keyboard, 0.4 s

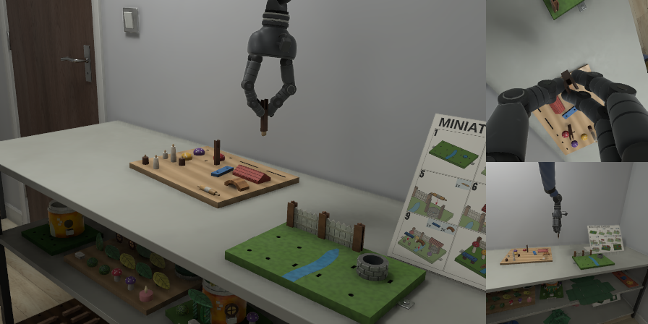R 56 233 1161, -9 99 -9, -97 -11 -23, 0, tips 0 -13 176, 15 15 179, -15 2 175. Base. Camera 475, 1 30 95, 100 -2 0

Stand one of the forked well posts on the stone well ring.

> d42 f4 s86 j1
